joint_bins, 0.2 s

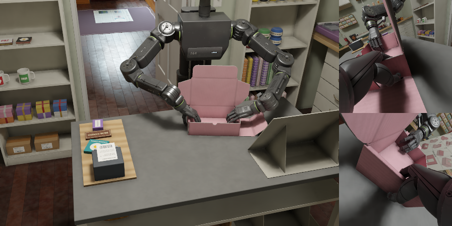R joints 51 46 -64 95 90 -61 -47, 494 -139 21, 0 0 -100, 14 99 0, 32, tips 13 21 104, 18 66 105, 3 66 105, -10 65 102, -23 64 92. L joints 64 38 -85 76 129 -66 -65, 468 96 20, -37 -21 -91, -3 98 -21, 13, tips 15 -37 101, 22 -46 100, 3 -79 105, -11 -79 102, -23 -83 88. Torso joints 752. Base. Camera 1923 -443 975, -85 12 -52, 13 99 1

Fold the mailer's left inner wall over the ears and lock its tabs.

128 129 129 128 129 128 127 60 128 130 128 128 126 128 128 126 128 128 128 128 128 127 128 128 128 128 128 128 128 128 0 128 128 128 128 128 128 128 128 128 128 128 128 128 128 128 128 128 128 128
